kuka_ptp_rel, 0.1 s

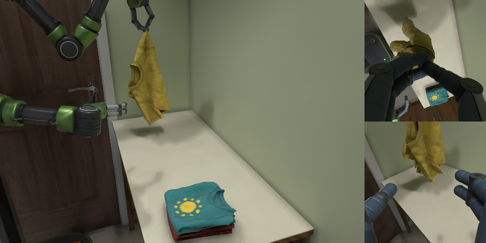R joints 21 -16 99 79 -110 -4, 418 -104 291, 64 75 -17, 76 -65 0, 80, tips 0 -49 145, 12 48 146, -12 48 146. L joints -7 29 121 10 -99 167, 608 137 538, 20 0 -98, 89 -42 19, 0, tips 0 4 141, 12 -5 145, -12 -4 144. Torso joints 836. Base. Camera 353 -1122 649, 29 87 -40, 95 -32 -2

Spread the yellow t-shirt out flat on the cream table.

R: GRIP(79.8)
